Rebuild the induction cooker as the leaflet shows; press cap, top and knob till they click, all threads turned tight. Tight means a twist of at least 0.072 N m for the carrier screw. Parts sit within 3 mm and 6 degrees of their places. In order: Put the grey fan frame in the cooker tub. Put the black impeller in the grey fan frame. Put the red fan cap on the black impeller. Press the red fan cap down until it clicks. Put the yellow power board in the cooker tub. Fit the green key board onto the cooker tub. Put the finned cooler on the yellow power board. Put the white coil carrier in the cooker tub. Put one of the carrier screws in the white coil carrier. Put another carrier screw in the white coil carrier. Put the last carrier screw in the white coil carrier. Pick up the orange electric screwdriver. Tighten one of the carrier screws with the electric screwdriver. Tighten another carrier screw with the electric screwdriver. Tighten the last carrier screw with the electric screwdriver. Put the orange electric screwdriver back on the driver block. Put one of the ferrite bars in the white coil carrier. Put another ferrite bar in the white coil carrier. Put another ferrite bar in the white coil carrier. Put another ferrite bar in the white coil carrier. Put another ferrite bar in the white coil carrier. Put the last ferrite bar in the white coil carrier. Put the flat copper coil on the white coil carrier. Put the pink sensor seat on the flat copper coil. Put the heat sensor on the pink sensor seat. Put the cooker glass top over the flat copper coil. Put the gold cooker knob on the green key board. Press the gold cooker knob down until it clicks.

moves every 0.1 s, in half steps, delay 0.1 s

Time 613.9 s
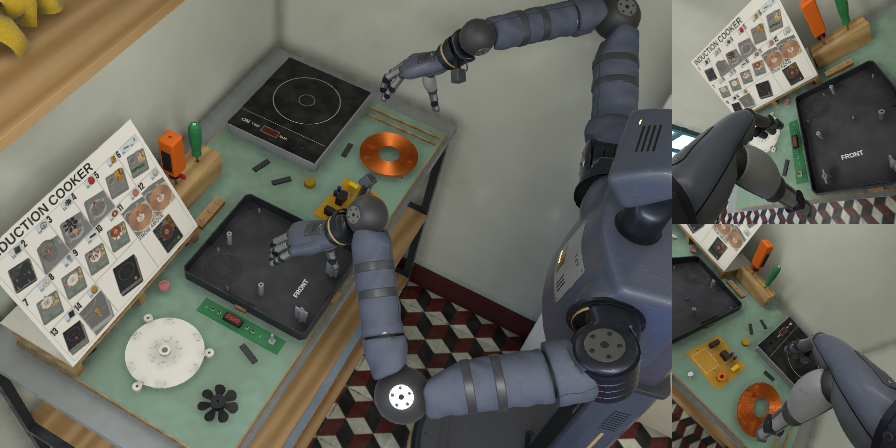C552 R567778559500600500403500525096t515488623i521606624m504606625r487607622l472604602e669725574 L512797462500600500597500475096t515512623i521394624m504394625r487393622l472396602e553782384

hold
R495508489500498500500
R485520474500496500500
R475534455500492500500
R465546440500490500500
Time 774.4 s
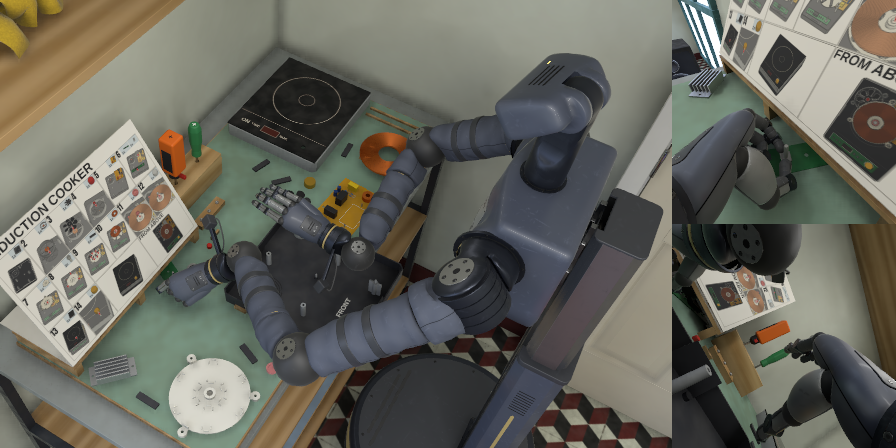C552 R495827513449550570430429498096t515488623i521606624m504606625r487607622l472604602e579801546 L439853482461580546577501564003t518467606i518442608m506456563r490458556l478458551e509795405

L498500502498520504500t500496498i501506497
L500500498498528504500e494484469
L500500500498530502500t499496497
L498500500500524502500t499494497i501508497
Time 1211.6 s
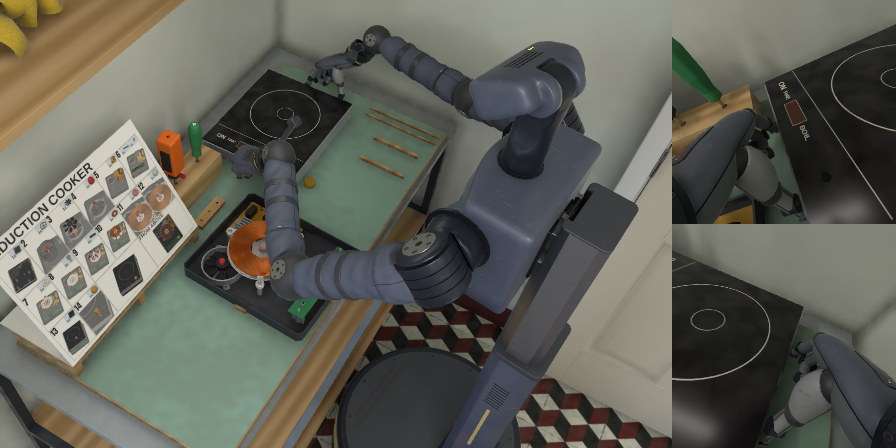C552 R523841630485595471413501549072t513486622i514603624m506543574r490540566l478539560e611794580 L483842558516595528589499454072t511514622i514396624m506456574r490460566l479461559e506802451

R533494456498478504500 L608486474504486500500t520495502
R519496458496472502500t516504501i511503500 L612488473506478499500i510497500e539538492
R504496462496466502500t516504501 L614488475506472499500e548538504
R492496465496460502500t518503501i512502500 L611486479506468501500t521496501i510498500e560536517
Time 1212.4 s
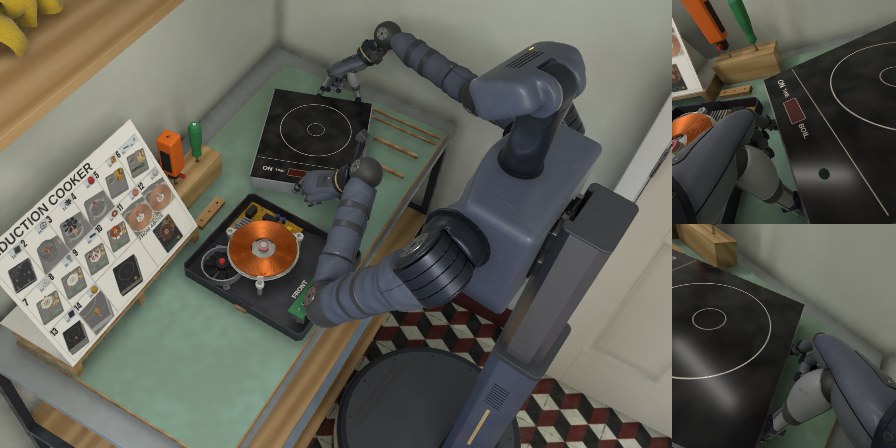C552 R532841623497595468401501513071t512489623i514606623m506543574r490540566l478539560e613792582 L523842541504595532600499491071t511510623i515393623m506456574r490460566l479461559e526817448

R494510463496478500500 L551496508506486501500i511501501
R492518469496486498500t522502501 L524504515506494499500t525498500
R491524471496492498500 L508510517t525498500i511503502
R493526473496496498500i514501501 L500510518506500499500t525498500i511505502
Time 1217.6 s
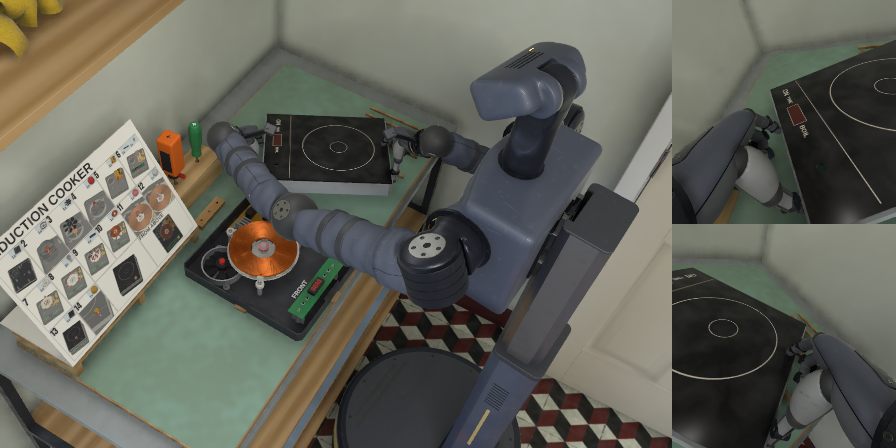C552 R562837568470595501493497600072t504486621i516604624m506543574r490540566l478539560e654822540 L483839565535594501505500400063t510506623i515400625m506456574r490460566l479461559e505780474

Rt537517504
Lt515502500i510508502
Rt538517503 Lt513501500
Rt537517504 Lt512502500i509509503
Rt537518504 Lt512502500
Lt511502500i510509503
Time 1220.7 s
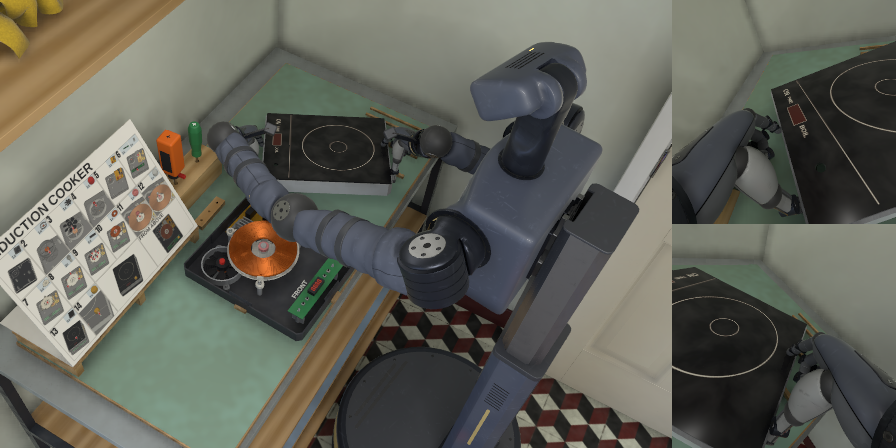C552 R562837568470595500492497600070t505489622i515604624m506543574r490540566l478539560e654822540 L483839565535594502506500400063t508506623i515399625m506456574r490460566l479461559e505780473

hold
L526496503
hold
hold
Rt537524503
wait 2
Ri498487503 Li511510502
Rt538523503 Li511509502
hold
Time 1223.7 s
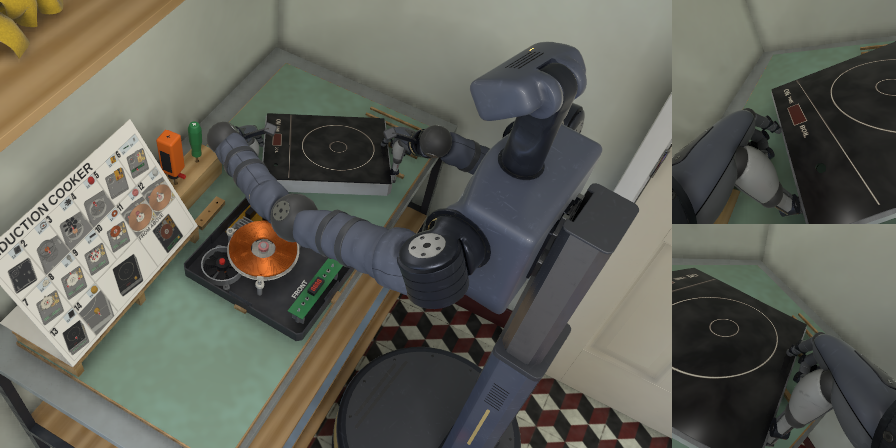C552 R562837568470595501492497600071t505487622i515604624m506543574r490540566l478539560e654822540 L483839565535594502506500400063t509506623i515399625m506456574r490460566l479461559e505781473

hold
Lt511501501
hold
Ri499488503
Lt511502500
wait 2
Ri499488502
Ri499489502
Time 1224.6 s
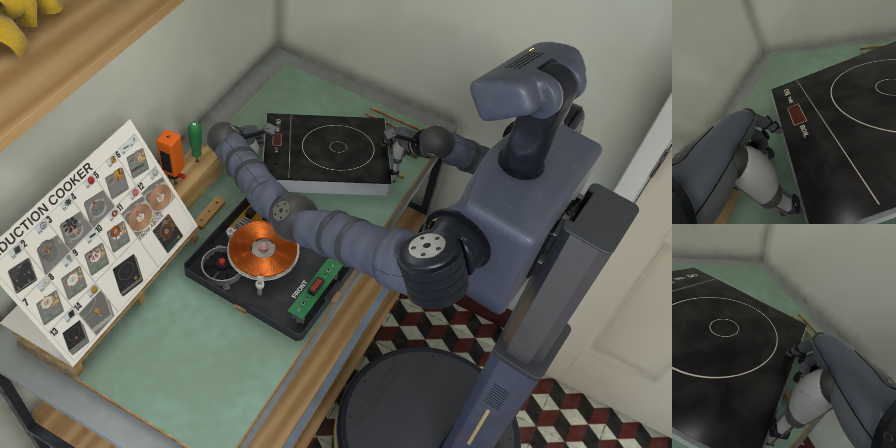C552 R562837568470595501492497600070t505488622i515603624m506543574r490540566l478539560e654822540 L483839565535594502506500400063t509506623i515399625m506456574r490460566l479461559e505780473

hold
hold
Ri499488503
Lt511502500
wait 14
R491498509498504504500 L527494495504500496500
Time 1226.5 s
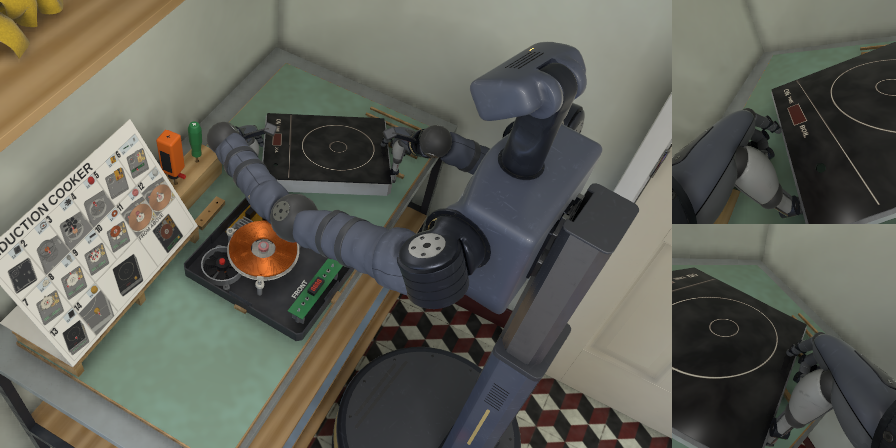C552 R562837568470595501493497600070t505488622i515603624m506543574r490540566l478539560e654822540 L483839565535594502506500400064t508506622i515399625m506456574r490460566l479461559e505781473

R494498519500494502500 L530492481506492497500
R494498536498484502500i499489502e518480536 L538494466506482497500i510509502
R492498547498478504500e526468549 L543496461504474496500i509509502
R492498555496474504500 L549498459503470494500
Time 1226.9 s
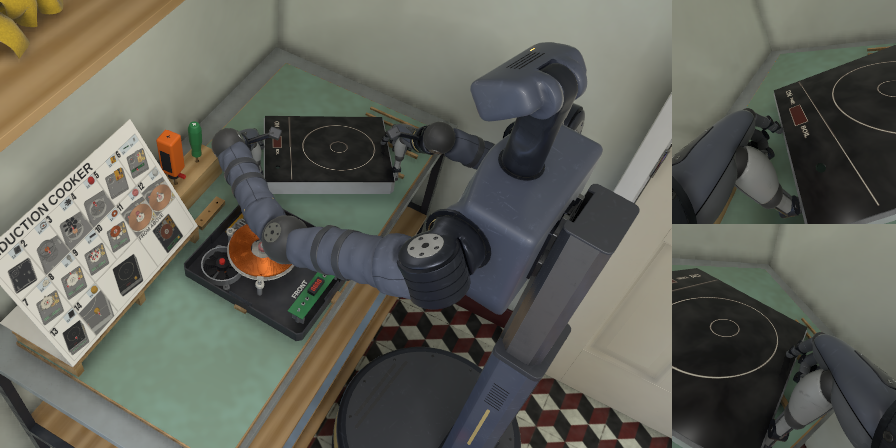C552 R563836571470596499482496598072t507484621i514600625m506543574r490540566l478539560e658819544 L484838561534594508516502401062t508505622i517400626m506456574r490460566l479461559e500787461

R488496555496472504500i501492502 L553504458501468494500
R484494552496472504500 L555506460501468494500i505508502
R480494548496474504500i502492502 L557504464501470494500i504509502e499522443
R480492536494480503500 L551502474501476494500
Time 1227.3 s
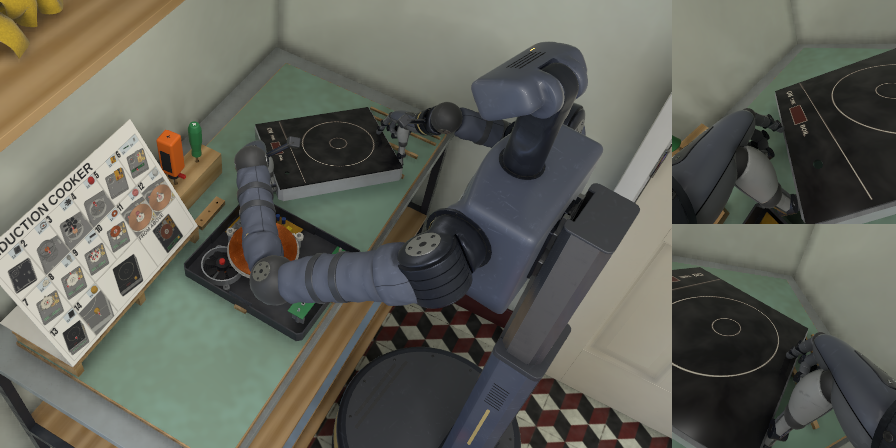C552 R563837583472596492458495590071t508485621i514600625m506543574r490540566l478539560e667809556 L490838553530594518540504409060t506503623i520400626m506456574r490460566l479461559e497793443

R481492522494488503500 L544502483500484496500i503509502
R485492508 L535502494i505509502
Li504509502
Lt514505500
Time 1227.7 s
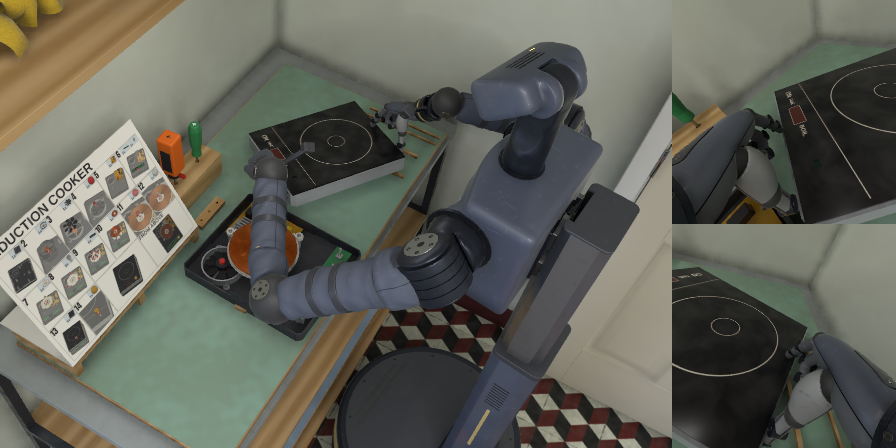C552 R562837589473596488445495583070t508486622i515600625m506543574r490540566l478539560e668803562 L494838549527594522553505416060t506503623i518400625m506456574r490460566l479461559e497796436

Li503509502
hold
Li502509502
Lt515505500i502509502
hold
Li502509502
Rt534518503
L522502503499500494500
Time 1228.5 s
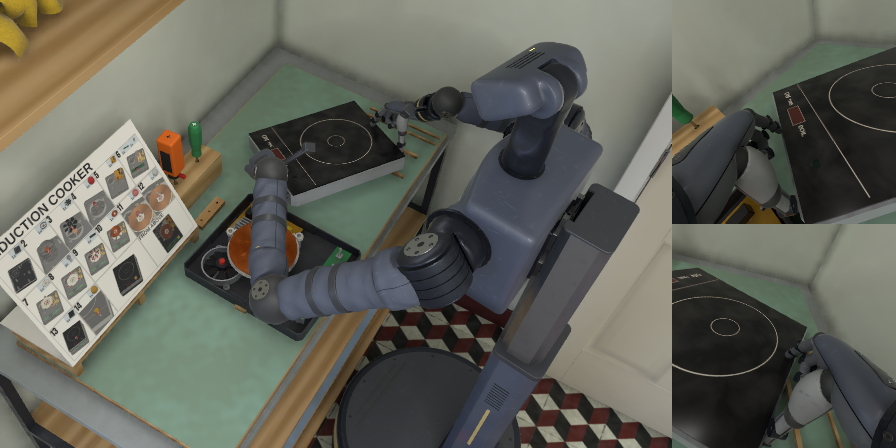C552 R562837589473595488445495583070t508486622i516599625m506543574r490540566l478539560e669803562 L494838549528594522552505415060t506504622i516400625m506456574r490460566l479461559e497796436

hold
Lt516505501
L522504505
Ri500493501 Lt517505501
Lt518505500i503508502
hold
Rt534517503
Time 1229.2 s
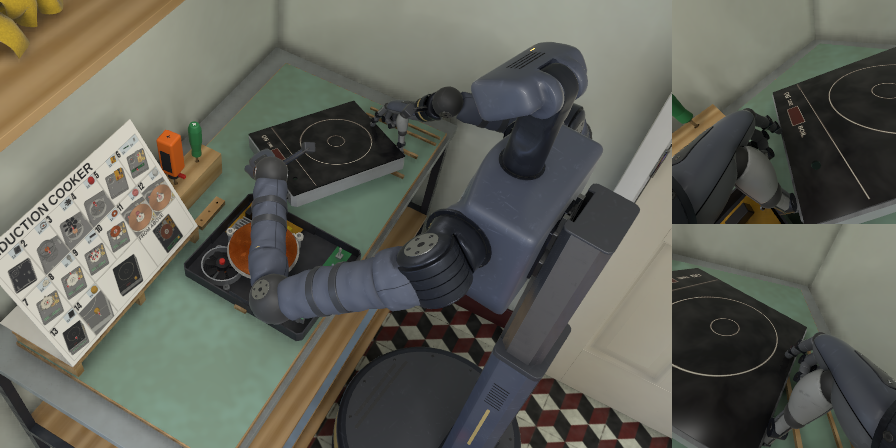C552 R562837589473595488445495583070t508486622i516599625m506543574r490540566l478539560e669803562 L494838549528593522553504415061t505504623i516400625m506456574r490460566l479461559e497796436

Ri499492502
Lt517504501
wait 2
Lt519505500
Ri499493501
Rt534518503 Lt520505500
hold
Li502508502
Lt520505500
Lt521505500
hold
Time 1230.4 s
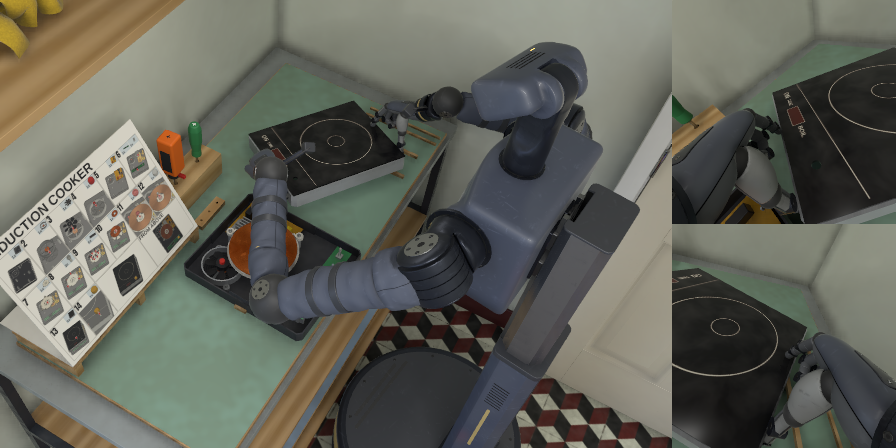C552 R562837589473595487444495583069t508487622i515599625m506543574r490540566l478539560e669803562 L494838549528593522552504415061t505504623i515401625m506456574r490460566l479461559e497796436

Li503508502
Lt522505500
Rt534518503
Ri499492502
Rt534519503 Lt523505500
hold
R487496492
Ri499493501 Lt524505500
Ri499494501
Ri499495501
Lt524505499i502507501
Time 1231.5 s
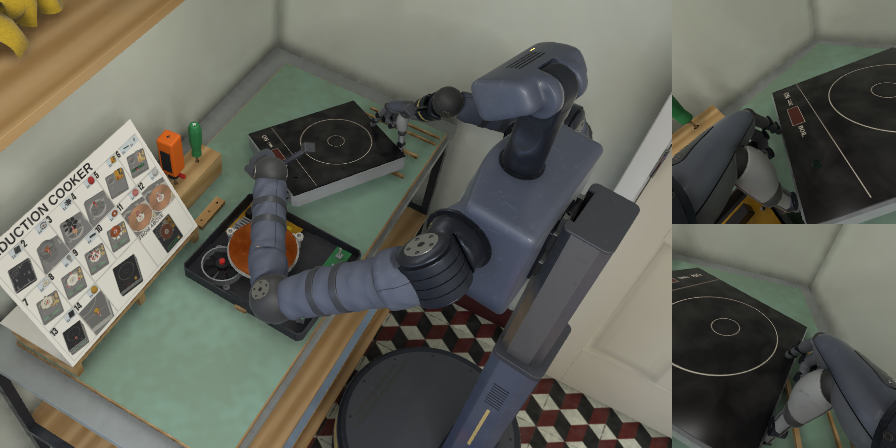C552 R562837589473595487444495583069t508488622i515600625m506543574r490540566l478539560e669803562 L494838549528593522552504415061t507504623i516401626m506456574r490460566l479461559e497796436

hold
Ri499495501 Lt524505499
Lt524504499i502507502
Lt525504499
Ri500496500
Lt523504500
hold
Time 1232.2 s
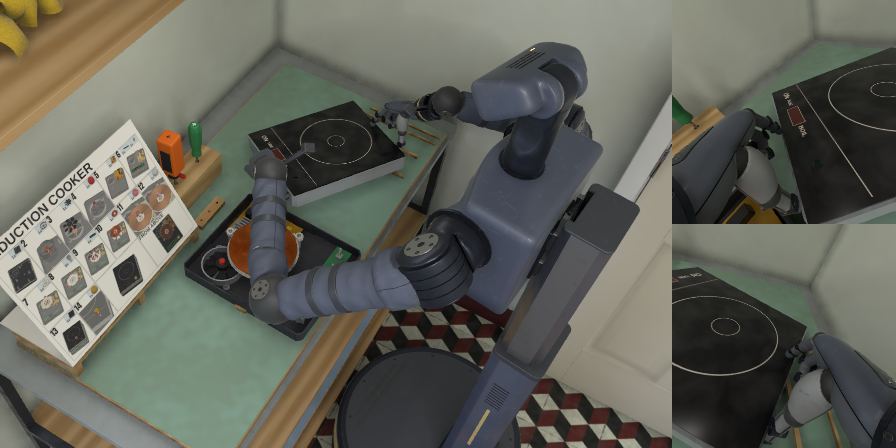C552 R562837589473595487444496583068t508488622i515600625m506543574r490540566l478539560e669802563 L494838549528593522552505415061t508505623i516401626m506456574r490460566l479461559e497796436

Ri499496501 Lt522504500
Ri499494502 Lt523504499
Rt534517502i499493502 Lt524504499
R485494494496508504500i500492502 L524502503
R484494500496502504500t535516502 L530504498499492494500
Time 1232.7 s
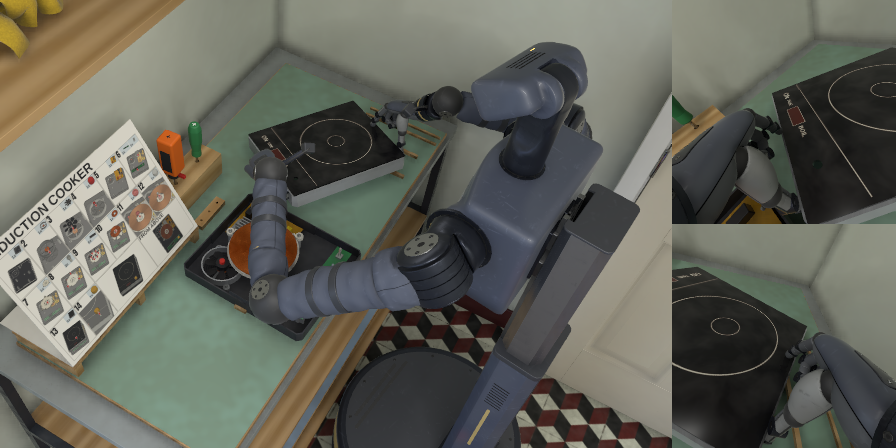C552 R562837589473596487444496583068t508489622i515600625m506543574r490540566l478539560e669802563 L494838549528593522552505415061t507505623i516401626m506456574r490460566l479461559e497796436

R481496510496494502500 L539504492499484494500
R475494523494484501500t534515502i499493501 L550504484499474494500
R470494531494476501500 L561504479499466494500
R466494534494474501500t535514502 L567504480499462494500
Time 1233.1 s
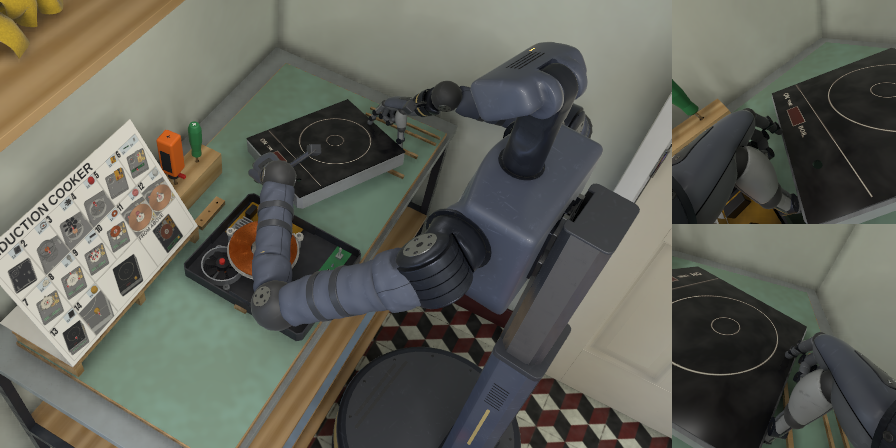C552 R561837593475596485436496577067t508488622i515599625m506543574r490540566l478539560e668799567 L497838546525593525560505420061t507505623i516401626m506456574r490460566l479461559e498799433

R464496532494472501500 L569502482499462494500
R460496530492472501500t535513502 L570502486501462494500e541540511
R459494527492472501500 L572502488501462494500
R457494523494472499500t535512502i501492502 L573502492501462494500
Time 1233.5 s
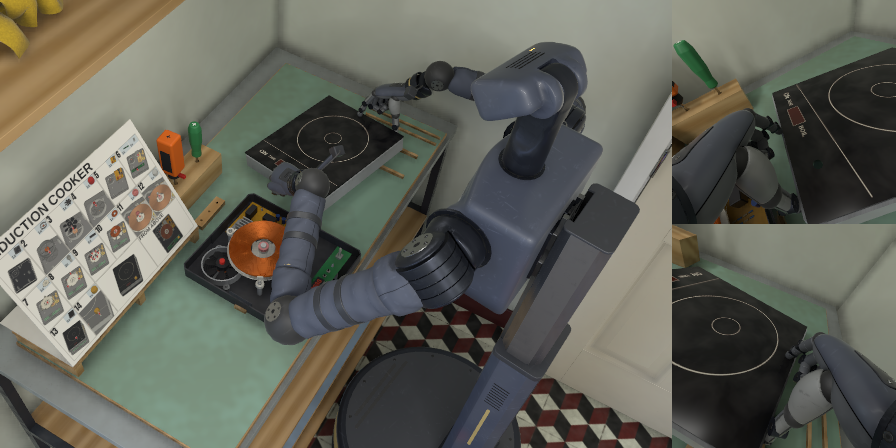C552 R557837601479596480420495560068t508488622i515599625m506543574r490540566l478539560e663793575 L505838541519594530577505436061t507505623i516401626m506456574r490460566l479461559e505807431

R455496521494472499500 L573502496501460494500
R452498517494470499500 L572502500501460494500i501506501
R450498512492470497500t534512502 L570500504501462494500
R447498508492470497500i500493501 L570500508501462494500e560526555
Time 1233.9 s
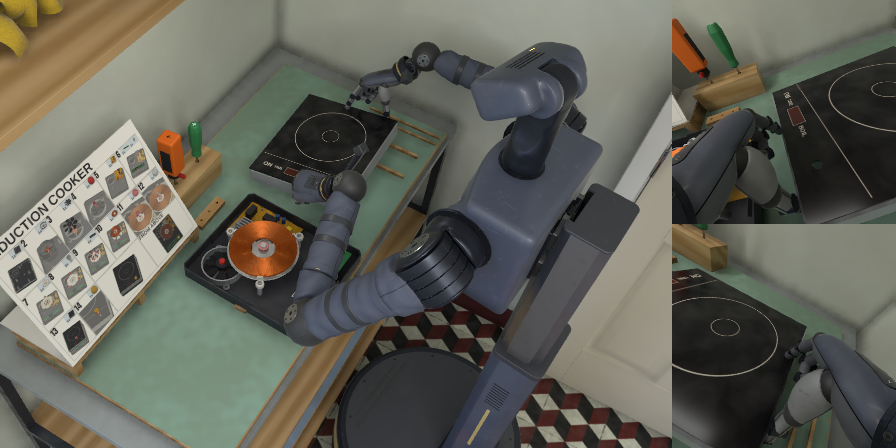C552 R550836610484596475408495538068t508488622i515598626m506543574r490540566l478539560e650794580 L516838538510593534591505459061t507505623i516401626m506456574r490460566l479461559e515814436

R447500506495470495500t534513502 L567500512503460494500t524504500
R445500502495470495500t534513502i500494501 L567500516503460494500i502507502
R444500499495470495500 L564498520503460494500
R444500494496472496500t535512502i501493502 L560498523503462494500e559502567
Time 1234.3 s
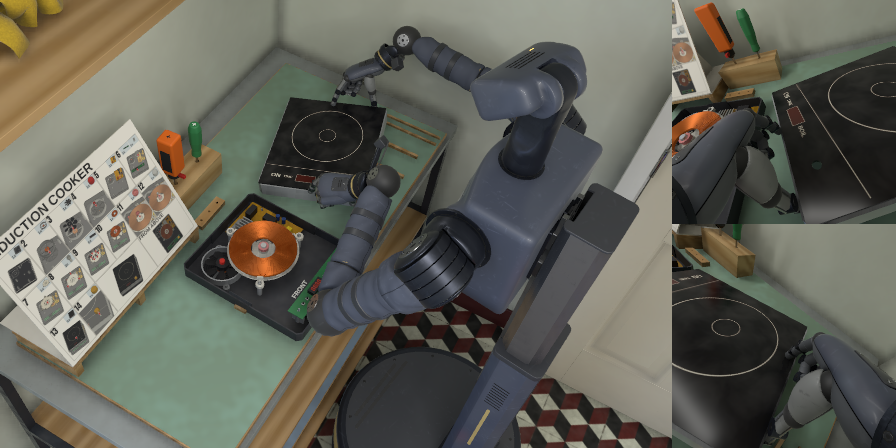C552 R540836616492595471401495509068t507488622i515599625m506543574r490540566l478539560e631793583 L529838538500593536599505487061t506504623i515401625m506456574r490460566l479461559e527819445

R451500490496476496500 L554500524502466496500t526505499e540490567
R467508486496486500500t535511502 L540508521504478502500e522488551
R486520482495496505500 L526518517503488508500t527506499e510490531
R498526480495504507500i501494501 L517522512503494508500i503508502e504492519
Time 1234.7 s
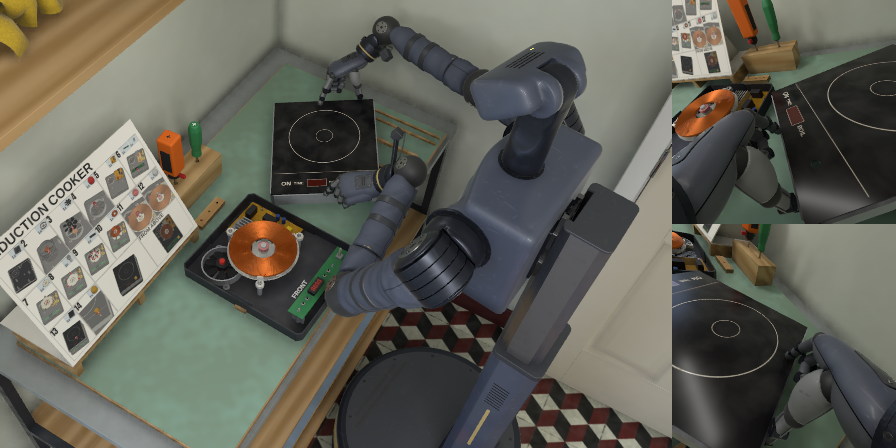C552 R532837618496595470401492488068t506487622i515598626m506543574r490540566l478539560e613789584 L538839540490593535599507508061t506504623i514400625m506456574r490460566l479461559e534819456

R502524480495506505500t535512502i501495501 L513520512503498506500t526505500i503508502e502494514
R498518480496506502500t535512502 L509512511504498502500i503508502e503496512
Ri502496501 Lt526506499e507498511
R494508479t536512502 Lt527506499
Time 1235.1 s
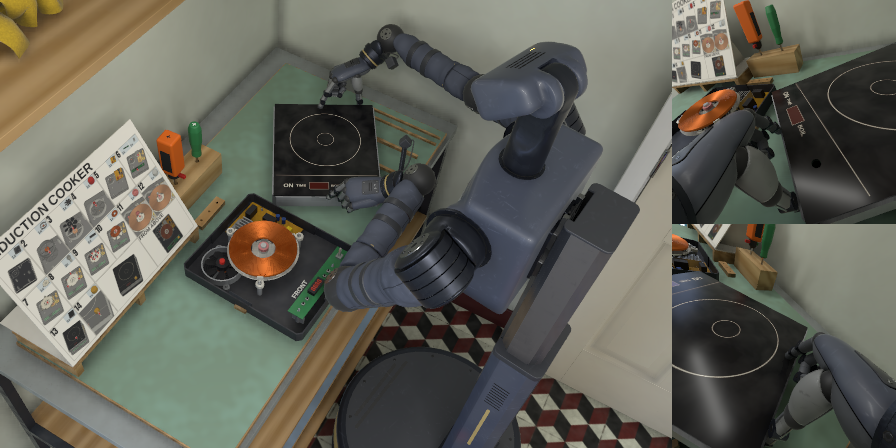C552 R533840618488594469402484487069t506486621i515598626m506543574r490540566l478539560e614791582 L539843540482592534598516509060t507504624i515401625m506456574r490460566l479461559e533817457

Rt536512502i502497501 L504502515504498496500
Rt536511502 Lt527505499
Rt535511502i501497501 Lt528505499
Rt535510501i501498500 Lt528505498
hold
Ri501499500 Lt529505498
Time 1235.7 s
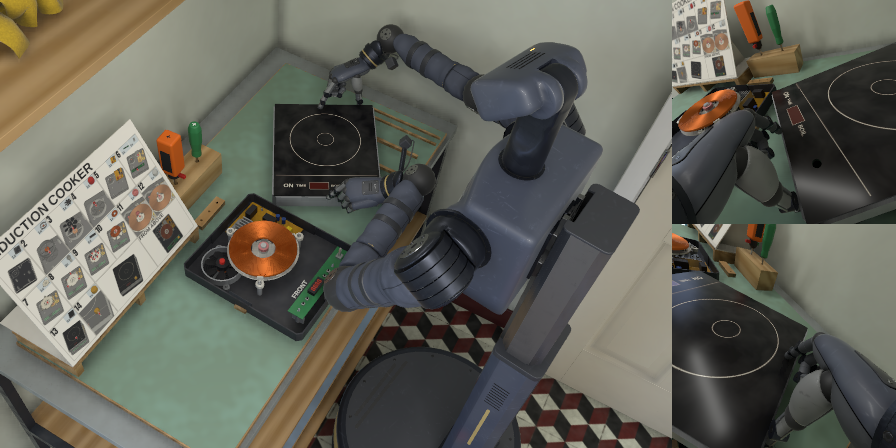C552 R533840618489595470402484486069t506486621i515598626m506543574r490540566l478539560e614791582 L539843540482592534598516509061t507504623i516401625m506456574r490460566l479461559e533817458

Rt535510502 L504500515t528505499i502507502
Ri501498501 Lt527505499
Rt535510502i501497501
Rt535510502 Li502507501
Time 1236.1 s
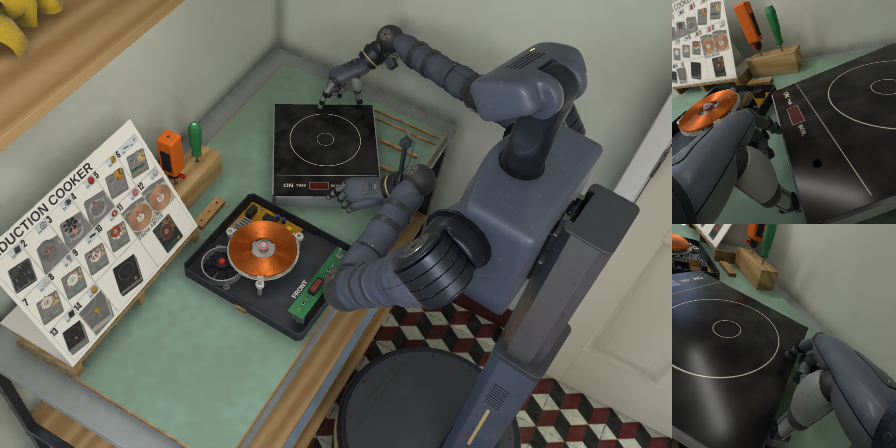C552 R533840618489595469402484486070t505486621i516598626m506543574r490540566l478539560e614791582 L539843540482592534598516509061t508504623i516401626m506456574r490460566l479461559e533817458

Rt532510503 Lt528505498i502506501
Rt531510503 Li502505501
hold
Lt527505499i502506502
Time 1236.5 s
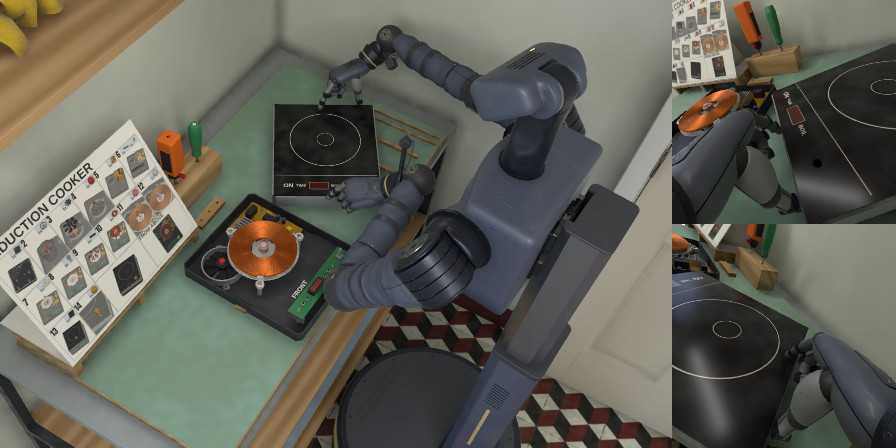C552 R533840618489595469402484486070t504486621i516598626m506543574r490540566l478539560e614792582 L539843540482592534598516509061t508505623i516401625m506456574r490460566l479461559e533817457

Lt526505499
Ri500497501 Lt525505499
Rt533509503
Lt526505498i502506501
Lt527505499
Ri500498500
Rt534509503i500499500 Lt525505499
hold
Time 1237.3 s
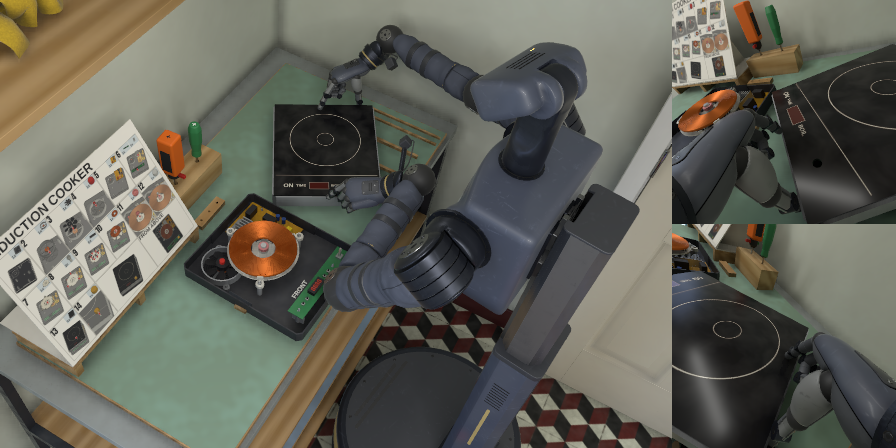C552 R533841618489595469402485487070t503486621i515598626m506543574r490540566l478539560e615792582 L539843540482592534598515509061t508504623i516401625m506456574r490460566l479461559e533817458

Ri500499500 Lt526505499
Rt535509502 Li501507502
hold
Li501508502
Rt533509502 Lt527505499
Rt532509502i500498500
Ri500497501 Li502507502
Rt532508503
Rt531508503i500496501 Lt527505499
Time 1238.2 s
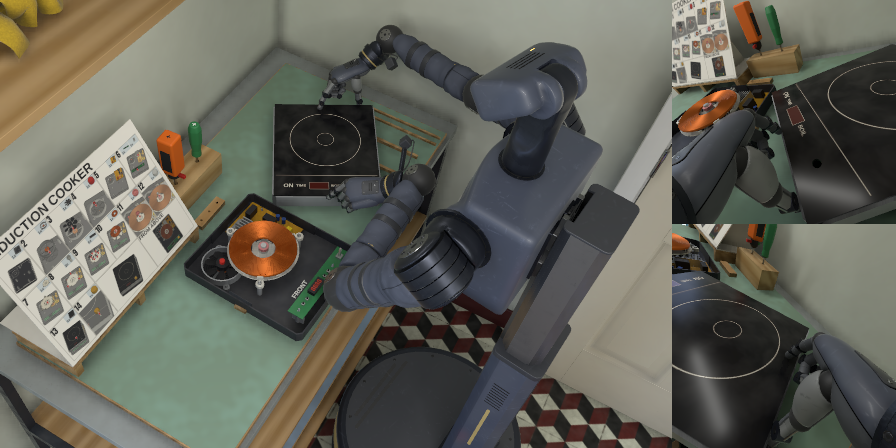C552 R533841618489595469402484486070t504485621i515599625m506543574r490540566l478539560e614792582 L539843540482592534598516509061t507504623i515401626m506456574r490460566l479461559e533817458

Lt528505498i502507501
Rt529509504 Li502506501
Li502505501
Rt530509503 Lt526504499
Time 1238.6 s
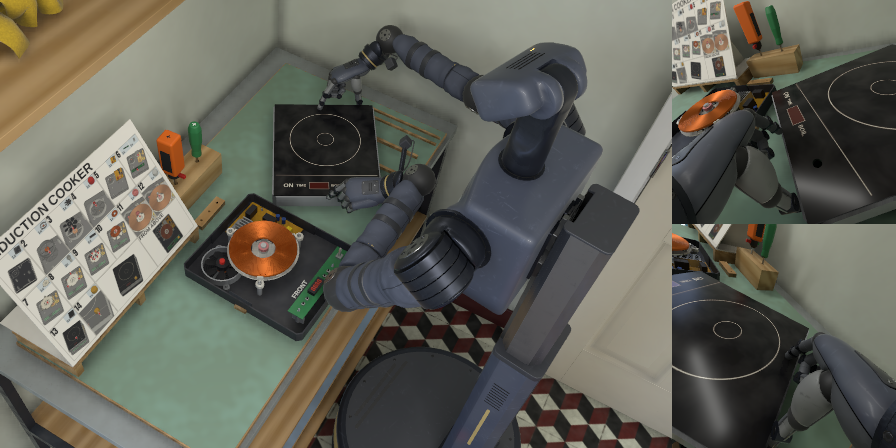C552 R533841618489595469402484487070t502485620i515598625m506543574r490540566l478539560e614792582 L539843540482592534598516509061t508505623i516401625m506456574r490460566l479461559e533817458

Rt533509503i501496501 Lt525504499
Lt524505499i502506501
Rt531508503
Rt534508502i501495501 Lt524505499i502507502
Rt533508503 Li502507502
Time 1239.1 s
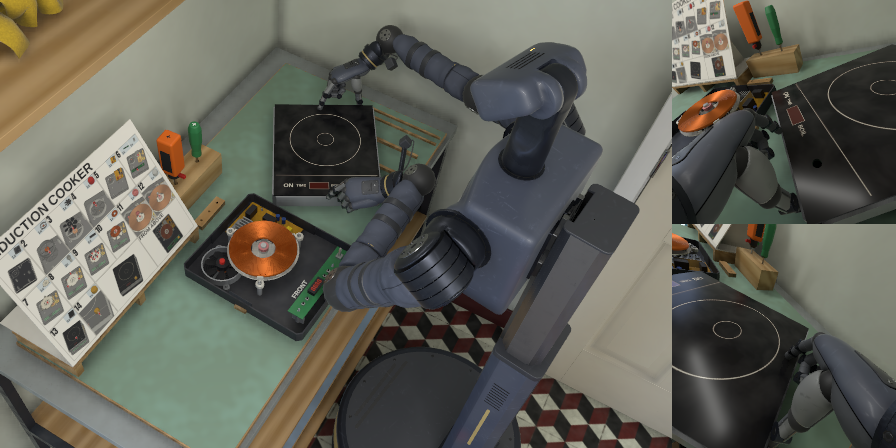C552 R533841618489595469402484486070t504485620i516597626m506543574r490540566l478539560e614792582 L539843540482592534598515509061t507505623i515401625m506456574r490460566l479461559e533817458

Rt532508503 Li502508502
hold
Rt531508503i500495501 Lt524504500
Rt528508503
hold
Rt531508503 Lt525505499
hold
Ri500494501 Lt526505499
Rt531508503i501494501
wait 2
R497506488t530508503 L505502513t527505499
R496506496499506494500t529508503 L505502505
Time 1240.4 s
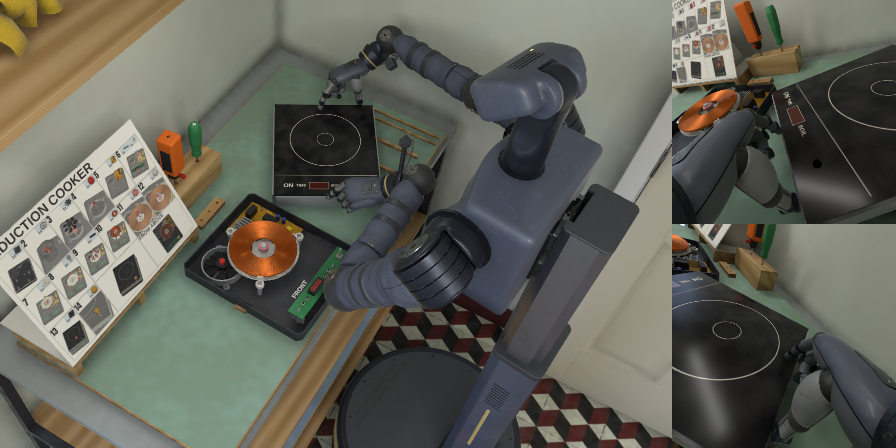C552 R532841618489594469402484487070t503484620i516597626m506543574r490540566l478539560e615792582 L539843540482592534598515509061t507505623i516401625m506456574r490460566l479461559e533817458

R498504504503506494500 L506502497e496498500
R497502512506508497500i499495501 L507502491e492498497
R498500518508508497500t525507502 L506502487t522505498i499506501
R498498518508508497500t522506501i498495501 L504500484t518504498i498493499
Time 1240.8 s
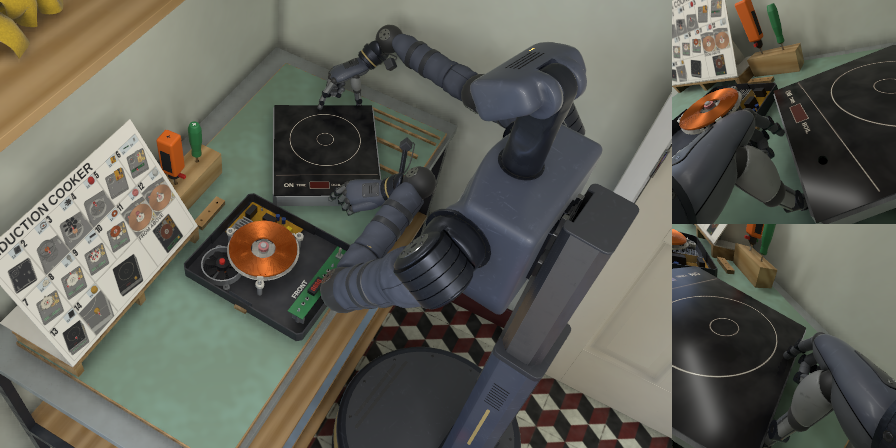C552 R532841620489595472402484486068t509486622i517596626m506543574r490540566l478539560e614791583 L540843538483592535599515509059t517505624i517407627m506456574r490460566l479461559e532817456

R498498516506508497500t515505501i498496501 L502498484i498488497
R499498510504506496500i498497500 L499498490t510502498i499489497
Rt507502500i498500500 Lt508501499
Rt505502500i500510498 L500498500t505500499
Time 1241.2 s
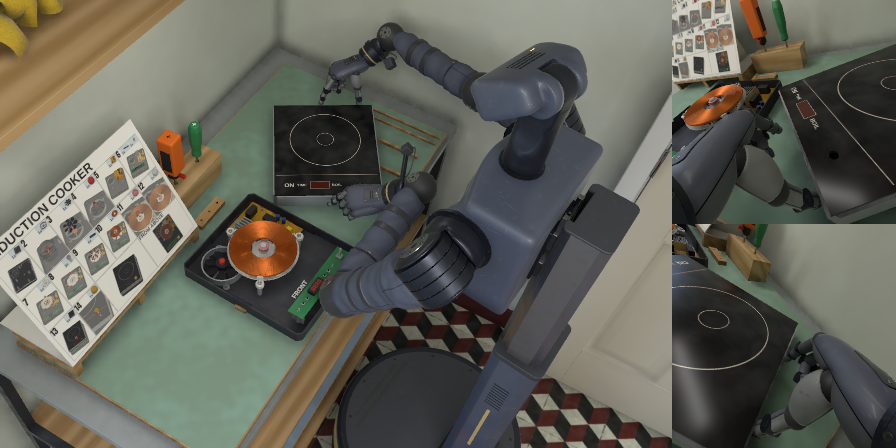C552 R532841624488597477402485488063t522489623i515592627m506543574r490540566l478539560e613790583 L540844535483592535599514509066t529509623i515399625m506456574r490460566l479461559e531818454

Rt503502500i501513497 Lt501499500
Rt502502500 Lt498500500
Rt501502500 Lt496500500
Rt500501500 Lt495500500
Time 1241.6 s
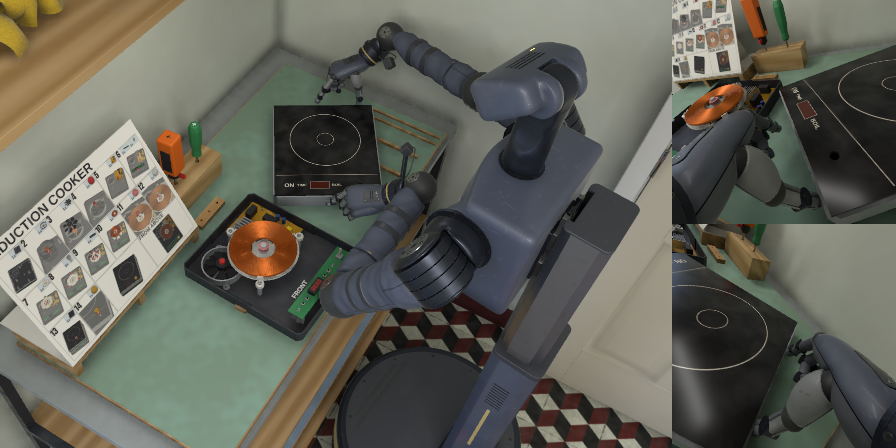C552 R532841624488597477402486489068t522490623i515604624m506543574r490540566l478539560e613790583 L540843535483592535598514510068t528509623i515397625m506456574r490460566l479461559e531818454

Rt500502501 Lt492502501
Rt499501500 Lt492503500
Rt499501500
Rt498501500 Lt496501499
